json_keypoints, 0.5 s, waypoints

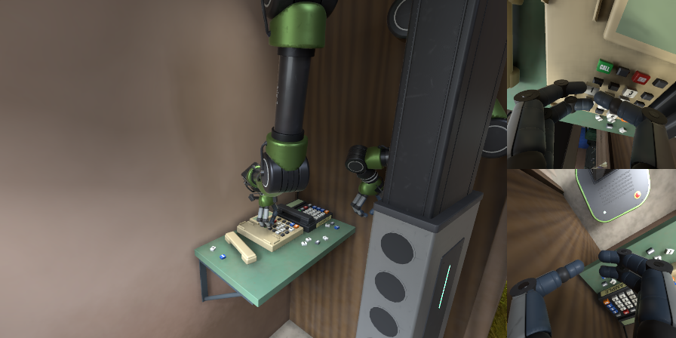R 154 -255 928, 0 0 -100, 36 93 0, 18, tips 0 -18 130, 12 17 131, -12 17 130. L 409 1 855, -18 -1 -98, 32 -95 -5, 4, tips 0 12 128, 12 -15 131, -12 -4 129. Base. Camera -318 615 1392, 77 -56 -30, -59 -81 0
{"right": {"points": [154.0, -255.2, 1048.2, 146.6, -273.1, 928.3, 160.4, -237.2, 928.2], "thumb": [0.0, -18.4, 129.8], "index": [11.5, 17.4, 130.9], "middle": [-11.5, 16.9, 130.3]}, "left": {"points": [431.1, 1.9, 973.4, 413.4, -10.1, 854.7, 405.6, 12.7, 856.0], "thumb": [0.0, 12.0, 128.2], "index": [11.5, -14.7, 131.1], "middle": [-11.5, -3.9, 128.8]}, "base": [0.0, 0.0, 0.000]}

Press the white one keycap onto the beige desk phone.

{"right": {"points": [154.0, -254.8, 1048.3, 146.7, -272.7, 928.3, 160.5, -237.0, 928.3], "thumb": [0.0, -18.6, 129.7], "index": [11.5, 17.2, 130.8], "middle": [-11.5, 16.6, 130.6]}, "left": {"points": [432.9, -2.5, 971.4, 416.1, -14.7, 852.8, 408.4, 3.7, 853.7], "thumb": [0.0, 8.4, 126.4], "index": [11.5, -9.4, 128.7], "middle": [-11.5, -3.8, 128.8]}, "base": [-0.1, 0.0, 0.000]}
